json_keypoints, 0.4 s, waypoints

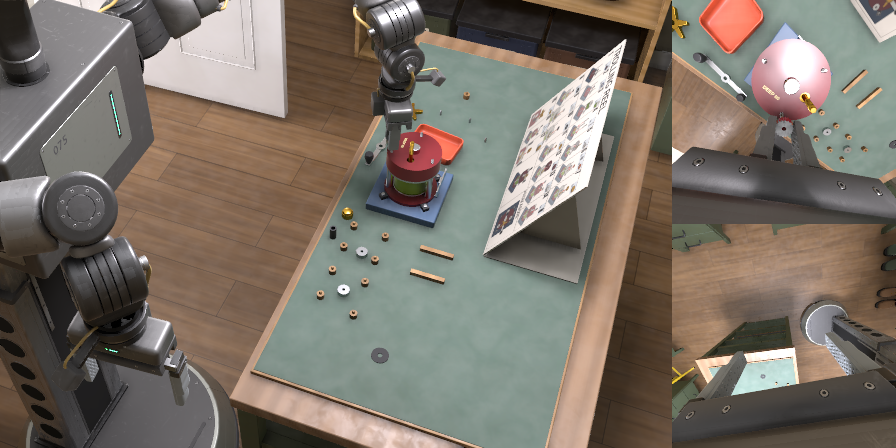R 441 -370 458, 0 0 -100, -99 -10 0, 110. L 509 434 185, 0 -1 -100, 49 -87 1, 22. Base. Camera 868 -813 1418, -23 61 -76, 93 37 2
{"right": {"points": [440.9, -369.7, 578.0, 505.6, -363.3, 458.0, 376.3, -376.9, 458.0]}, "left": {"points": [508.8, 434.6, 305.0, 519.2, 415.5, 185.1, 498.9, 452.0, 184.8]}, "base": [0.0, 0.0, 0.000]}

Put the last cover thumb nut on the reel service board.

{"right": {"points": [440.4, -370.9, 578.1, 505.1, -364.4, 458.1, 375.8, -377.9, 458.0]}, "left": {"points": [507.1, 344.9, 321.8, 511.9, 328.4, 201.9, 503.0, 359.9, 201.7]}}
